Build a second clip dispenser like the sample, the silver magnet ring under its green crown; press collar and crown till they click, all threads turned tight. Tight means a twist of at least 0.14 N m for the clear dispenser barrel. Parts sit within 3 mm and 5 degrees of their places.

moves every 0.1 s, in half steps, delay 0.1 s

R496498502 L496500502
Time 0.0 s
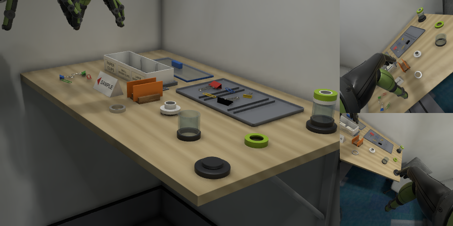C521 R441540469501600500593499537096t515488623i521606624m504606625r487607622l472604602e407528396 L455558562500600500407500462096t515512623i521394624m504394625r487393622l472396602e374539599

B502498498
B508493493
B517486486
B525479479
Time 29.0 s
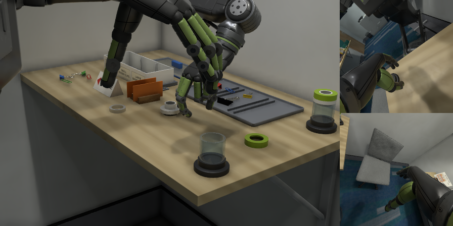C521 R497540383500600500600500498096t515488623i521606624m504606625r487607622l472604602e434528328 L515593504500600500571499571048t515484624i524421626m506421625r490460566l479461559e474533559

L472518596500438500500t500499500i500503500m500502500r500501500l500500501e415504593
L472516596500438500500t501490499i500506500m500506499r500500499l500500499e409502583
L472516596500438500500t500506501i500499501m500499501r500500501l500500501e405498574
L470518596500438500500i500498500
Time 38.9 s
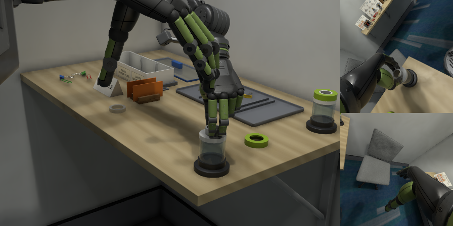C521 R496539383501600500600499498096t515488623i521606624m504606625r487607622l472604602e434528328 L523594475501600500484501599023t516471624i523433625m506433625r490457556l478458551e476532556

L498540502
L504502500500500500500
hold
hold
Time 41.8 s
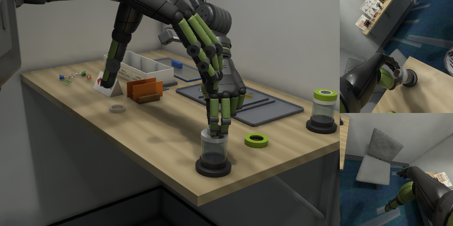C521 R497540383500600500600500497096t515488623i521606624m504606625r487607622l472604602e434528328 L524594475501600500484500599025t516472624i524432625m505433625r490457556l478458551e475532557

Lt500504500i500495500m500495500
L498498502t500512500i500489500m500489500r500502504l500501504
Lt499512500i500493500m501493500l500501503
Lt499507500i500497500r500502507l501502505
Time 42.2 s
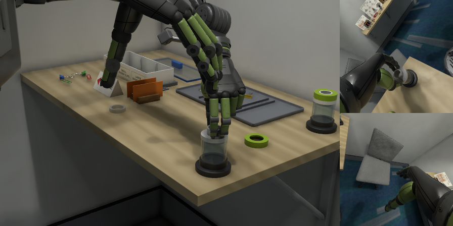C521 R497540383500600500600500497096t515488623i521606624m504606625r487607622l472604602e434528328 L523594474501600500484501599041t516480624i524424625m506424625r490458558l478459553e475532557

Lt499501500r500500504l500500503
Lr500500504l500500503
Ll500500502
Lr500500502
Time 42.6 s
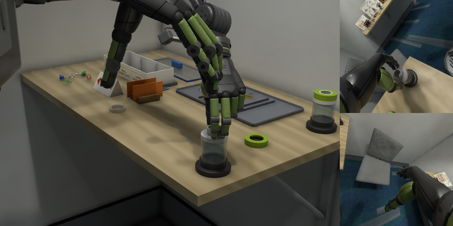C521 R497540383500600500600500497096t515488623i521606624m504606625r487607622l472604602e434528328 L523594474501600500484500599046t515484624i524423625m506423625r490459564l478460558e475532557

Ll501500501
L498496502r500501501l501500501
Lr500501501
Ll500501501
hold
L498494502t500506500i500494500m500494500
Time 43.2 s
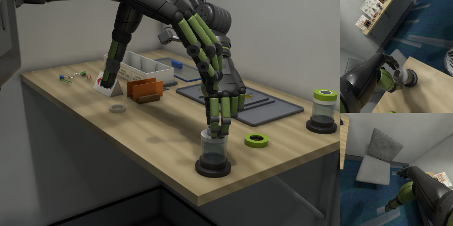C521 R497540383500600500600500497096t515488623i521606624m504606625r487607622l472604602e434528328 L523593475501600500484500599046t515484624i524423625m506423625r490460566l478461559e475532557

L494476506i500493500
L488458516m500495500
L473462540i500498500e473478538
L453480567500500502500t500501500e455486557
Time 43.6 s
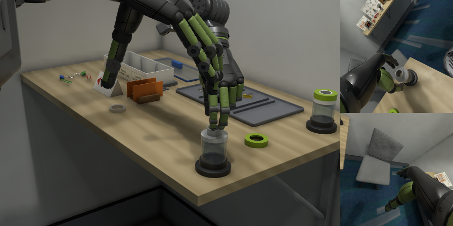C521 R497540382500600500600500497096t515488623i521606624m504606625r487607622l472604602e434528328 L521587479501600500484500599058t515489624i524416625m506417625r490460566l478461559e472529561

L441496583e439496569
L437510587e431502567
L439518587
L441522585
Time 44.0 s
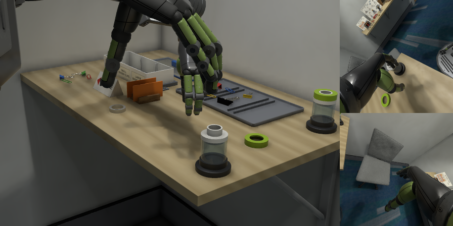C521 R496540383500600500600500497096t515488623i521606624m504606625r487607622l472604602e434528328 L506590499500600499484501599058t515490624i524416625m506417625r490460566l478461559e457529576

L439524585
L439524585
L439524583
L441524583
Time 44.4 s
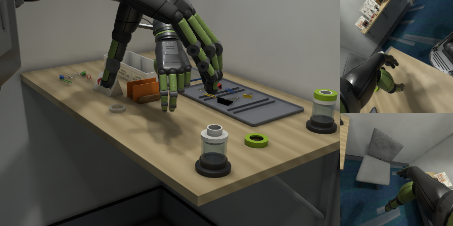C521 R497540383500600500600500497096t515488623i521606624m504606625r487607622l472604602e434528328 L495595515500600499484501599059t515490624i524416625m506417625r490460566l478461559e437531587

L441524583
L439524585
L439524585502502500500
L439524583
